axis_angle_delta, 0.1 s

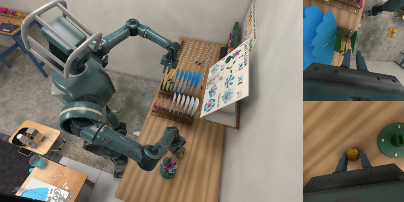R 505 -257 798, 24 -34 -91, -82 -57 0, 35. L 492 256 1033, -18 8 -98, -89 42 20, 17. Base. Camera 317 -602 1877, 4 59 -81, 99 -11 -3

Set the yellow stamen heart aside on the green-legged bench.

right rotation: -0.01 0.00 -1.00 0.1; gripper: 0.0
base: 0.0 0.0 0.0
